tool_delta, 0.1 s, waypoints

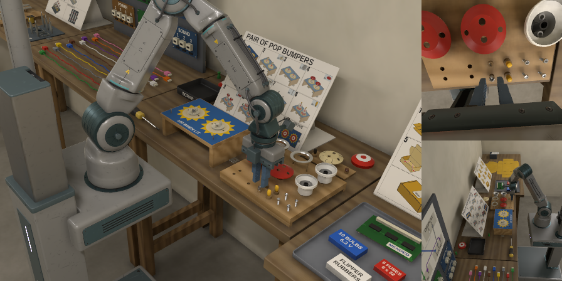R 143 782 1052, 0 100 0, 65 0 -76, 20. Base. Camera 821, 1 53 85, 100 -1 0

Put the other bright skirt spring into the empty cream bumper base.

R500500502500500500500 B500500500
